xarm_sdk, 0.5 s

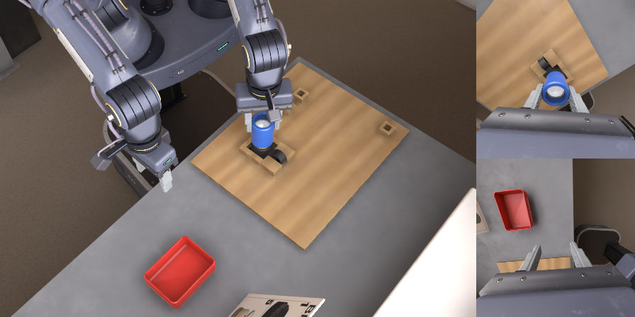R 484 -351 918, 0 0 -100, -99 -14 0, 58. L 498 -85 861, 0 0 -100, -57 -82 0, 49. Base. Camera 1027 -575 1844, -42 34 -84, 64 77 -2
right.set_servo_cartesian([483.5, -351.1, 917.7, -179.9, 0.2, -82.2])
right.set_gripper_position(451)
left.set_servo_cartesian([498.4, -85.4, 861.1, 179.9, 0.1, -34.5])
left.set_gripper_position(378)
base.move(0.0, 0.0, 0.0)

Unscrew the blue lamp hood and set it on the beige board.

right.set_servo_cartesian([483.6, -351.1, 917.7, -179.9, 0.2, -82.2])
left.set_servo_cartesian([498.4, -85.3, 917.6, 179.9, 0.1, -34.6])
left.set_gripper_position(310)
base.move(0.1, 0.0, 0.0)
